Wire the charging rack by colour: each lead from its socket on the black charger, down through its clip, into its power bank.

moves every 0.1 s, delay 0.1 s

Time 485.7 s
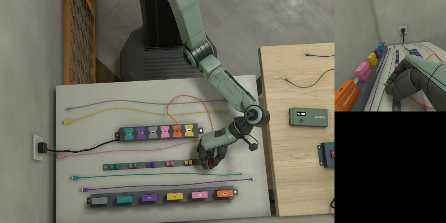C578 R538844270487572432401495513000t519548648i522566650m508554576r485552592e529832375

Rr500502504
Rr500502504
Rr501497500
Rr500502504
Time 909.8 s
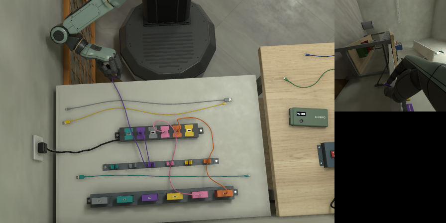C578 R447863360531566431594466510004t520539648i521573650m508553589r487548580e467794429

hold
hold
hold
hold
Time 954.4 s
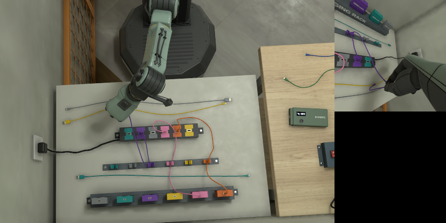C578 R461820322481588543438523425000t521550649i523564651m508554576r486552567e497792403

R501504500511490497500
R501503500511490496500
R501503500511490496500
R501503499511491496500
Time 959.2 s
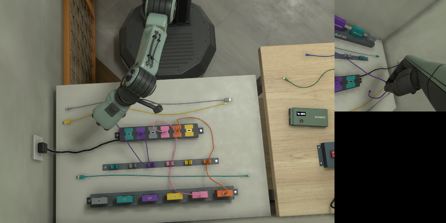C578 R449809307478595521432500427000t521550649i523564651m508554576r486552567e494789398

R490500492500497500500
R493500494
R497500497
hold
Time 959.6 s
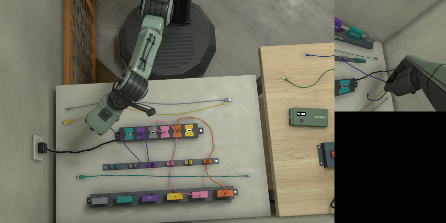C578 R446810305478595521433500426000t521550649i523564651m508554576r486552567e492788396

hold
hold
hold
hold
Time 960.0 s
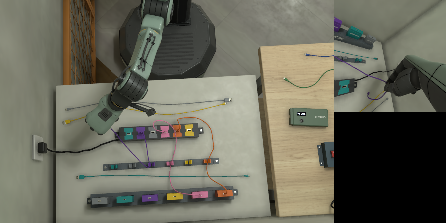C578 R446810305477595520433500426000t521550649i523564651m508554576r486552567e492788396

hold
hold
hold
hold
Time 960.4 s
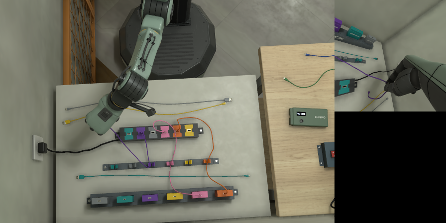C578 R446810305477595520433500426000t521550649i523564651m508554576r486552567e492788396

R497501498500499500500
R494503497500498500500
R490506495500497500500
R486509494500497500500
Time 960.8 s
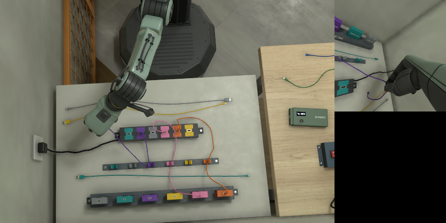C578 R443812304477595520436500423000t521550649i523564651m508554576r486552567e491788396

R484510493500497500500
R484510493499496500500
R486510494499497501500
R490511497500498501500
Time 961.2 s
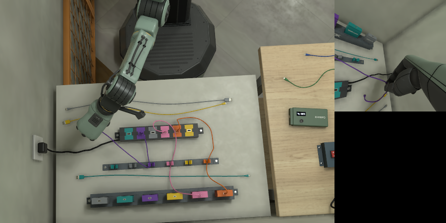C578 R436816301475595519439500420000t521550649i523564651m508554576r486552567e488787395

R494511500499498500500
R497512502499499500500
R499512504
R500513505500501500500
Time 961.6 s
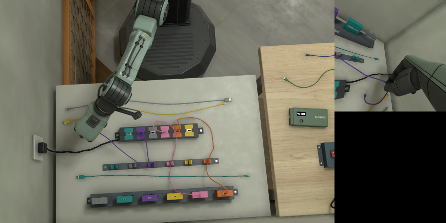C578 R435821301475595518440500420000t521550649i523564651m508554576r486552567e488788397

R501513507
R503512508500502500500
R505512510500503500500
R506512511500503500500
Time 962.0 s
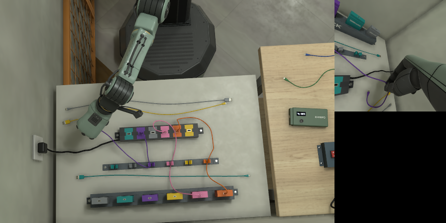C578 R436827306476595519437500422000t521550649i523564651m508554576r486552567e489791401

R506512511500503500500
R506512511500503500500
R507512511500503500500
R508512512500504500500
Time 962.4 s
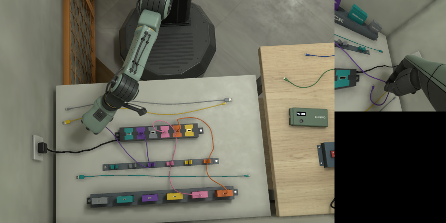C578 R439832310477595520434500425000t521550649i523564651m508554576r486552567e491793406

R509511513500504499500
R510511514499504499500
R511512514499505499500
R511512515499505499500
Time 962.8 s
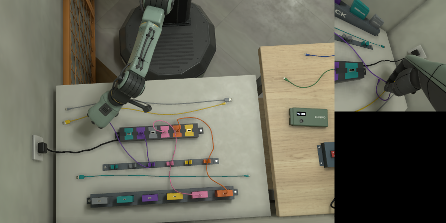C578 R444838317480596520429500430000t521550649i523564651m508554576r486552567e494796411

R511511515499505499500
R511511515500505499500
R511510513499505499500
R510510513499505499500
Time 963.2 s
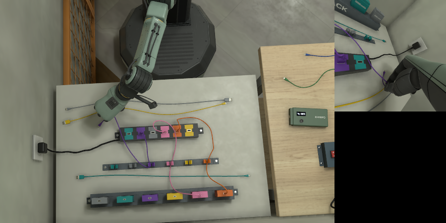C578 R449843323483597520423500436000t521550649i523564651m508554576r486552567e497798417

R507507510500504499500
R505505506500502499500
hold
hold
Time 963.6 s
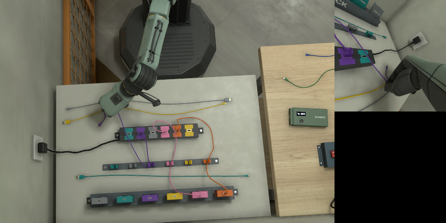C578 R451845325484597520422500438000t521550649i523564651m508554576r486552567e498799420

R500500500
hold
hold
R500502500
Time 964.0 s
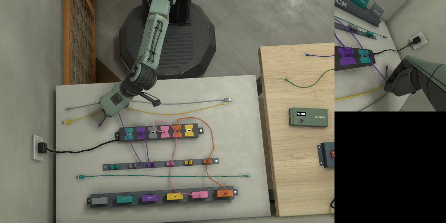C578 R451845326484597520422500438000t521550649i523564651m508554576r486552567e498799420

R500504500
R500507500
R500509500
R500508500
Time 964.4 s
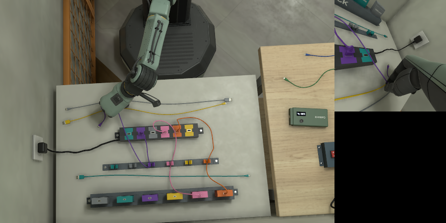C578 R451848325484597520422500438000t521550649i523564651m508554576r486552567e498799420

R500506500
hold
hold
hold
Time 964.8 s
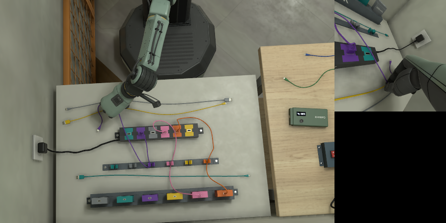C578 R451849325484597520422500438000t521550649i523564651m508554576r486552567e498799420

hold
Ri502485495
Rt499507497i500492497m500499503r500498503
Rt499493499i499505499m500500507r500499506
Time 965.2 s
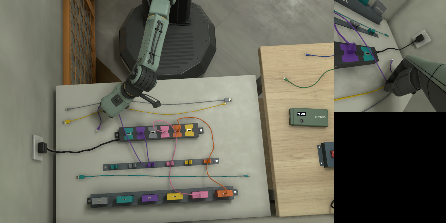C578 R451849325484597520422500438000t521550649i523564651m508554577r486551568e498799420

Rt498486499i497517500m500497510r500497510
Rt499484500i498516500m500499509r500500508
Ri498511500m500500507r500499506
Rt500496500i500502499m500500503r500499503
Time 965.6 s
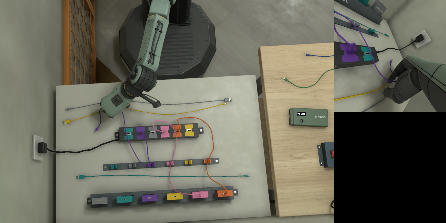C578 R451849325484597520422500438011t519535649i521578650m508552588r486550578e498799420

Rm500501502
Ri500499500
hold
hold
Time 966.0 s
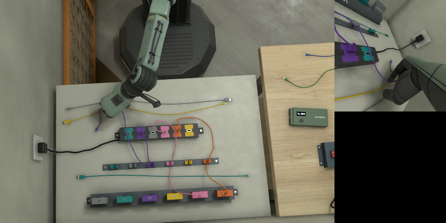C578 R451849325484597520422500438012t520535648i521578650m508553590r487548580e498799420

hold
hold
hold
hold
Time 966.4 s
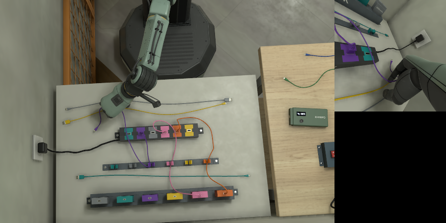C578 R451849325484597520422500438011t520535648i521578650m508553590r487548580e498799420

R500498500
R500496500
R500493500
R500489500
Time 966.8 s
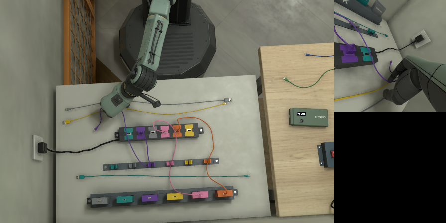C578 R451847326484597520422500438011t520535648i521578650m508553590r487548580e498799420

R500484500
R500479500
R500472500
R499468500
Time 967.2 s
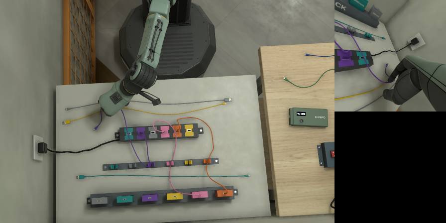C578 R451836326484597520422500438011t520535648i521578650m508553590r487548580e497798419

R499468500
R500471500
R500479500
R500487500
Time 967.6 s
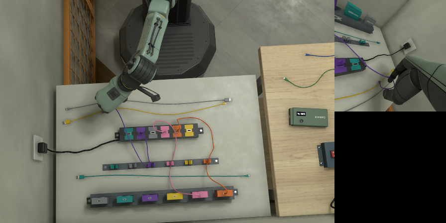C578 R451825326484597520422500438011t520535648i521578650m508553590r487548580e497797416

R500494500
hold
hold
hold
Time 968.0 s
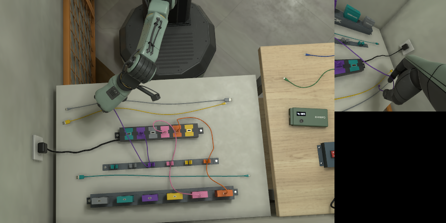C578 R451824326484597520422500438011t520535648i521578650m508553590r487548580e497797415

hold
hold
hold
hold
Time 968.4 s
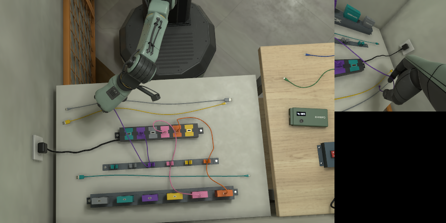C578 R451824326484597520422500438011t520535648i521578650m508553590r487548580e497797415

hold
hold
hold
R500499500501500499500
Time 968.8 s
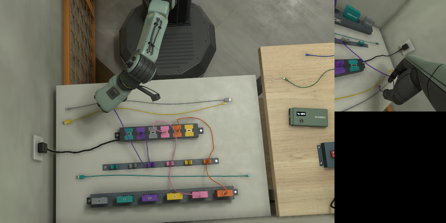C578 R451824326484597520422501438011t520535648i521578650m508553590r487548580e497797415

R500499500503499496500
R499499500506498493500
R499499500508497491500
R499499500509497489500
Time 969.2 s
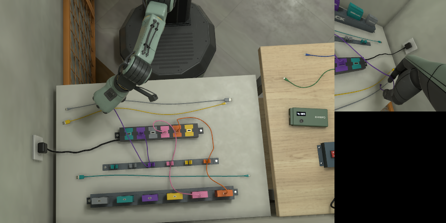C578 R451824326495595529425515436011t520535648i521578650m508553590r487548580e494795411

R499499500509497488500
R498499500510497488500
R499499500510497489500
R499499501508497489500
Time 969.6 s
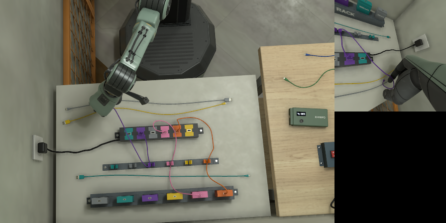C578 R451823327508591542431535436011t520535648i521578650m508553590r487548580e488791401

R499500502507498490500
R499501506505499494500
R500503509503499497500
R501504511
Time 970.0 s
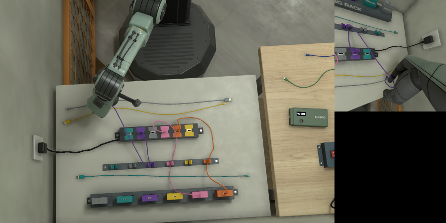C578 R452824330516586549437547438011t520535648i521578650m508553590r487548580e485789399

R500504512501500499500
R500504513
R500504512
R501504512
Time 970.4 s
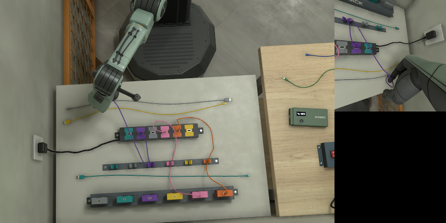C578 R452826335517585550438548438011t520535648i521578650m508553590r487548580e486791403

R501505513
R500505513
R500504512
R500505512500501499500
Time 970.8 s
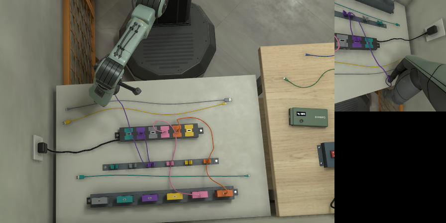C578 R452828341517585549438548438011t520535648i521578650m508553590r487548580e487794408

R501506511
R501507511500502499500
R501507511500502499500
R501508511
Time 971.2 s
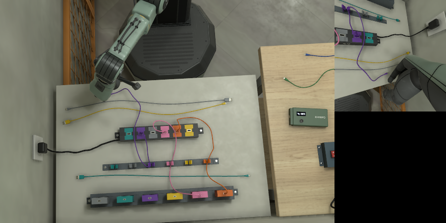C578 R452831346520585549437549440011t520535648i521578650m508553590r487548580e488795413

R500507511499501499500
R500507510499502499500
R501507510
R501505507500501500500
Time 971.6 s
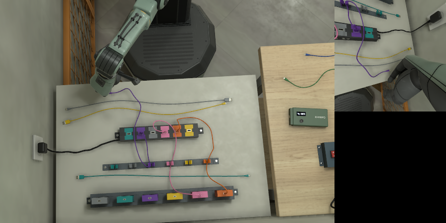C578 R453834350521585548436549440011t520535648i521578650m508553590r487548580e490797418

R500503504
R500501502
hold
hold
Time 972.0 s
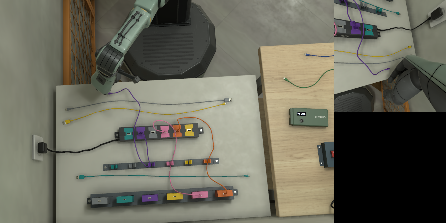C578 R453835351522585547436549441011t520535648i521578650m508553590r487548580e490798419

R499500499498497500500
R498500497496493500500
R496500496493488501500
R494500495490483501500
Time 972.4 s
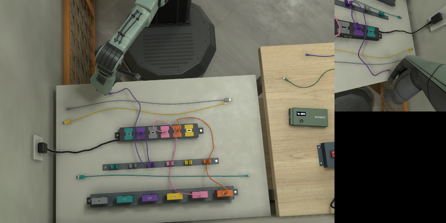C578 R451835350516588544443545431011t520535648i521578650m508553590r487548580e491798421

R493500494489480502500
R493499493488479502500
R494500493487479503500
R493500493487479504500
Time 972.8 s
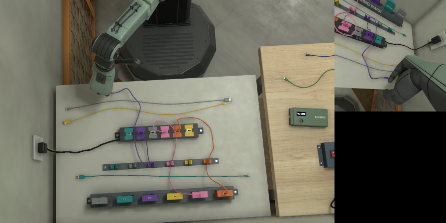C578 R447835345499596528471526408011t520535648i521578650m508553590r487548580e492800428

R494500494487479504500
R494500495487479504500
R495501495488480504500
R496501495489483505500
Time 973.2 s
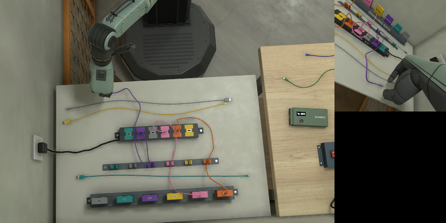C578 R445835342488599510497509400011t520535648i521578650m508553590r487548580e494801434

R497500496491487504500
R498500498494492502500
R499501499497496501500
hold
